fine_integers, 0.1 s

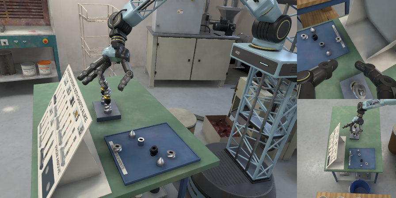R 881 149 189, 18 63 -76, 96 -29 -1, 38, tips 0 -32 175, 30 125 157, 0 30 178, -30 125 157. Camera 949 927 532, -24 -86 -46, -97 24 6
88147,14909,18896,-20946,-15512,-7666,3821,0,-3198,17547,3034,12462,15670,0,2953,17800,-3034,12509,15655

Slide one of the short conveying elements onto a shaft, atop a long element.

86332,19768,17559,-21940,-14856,-7800,3871,0,-3229,17558,3034,12545,15705,0,2988,17809,-3034,12465,15609
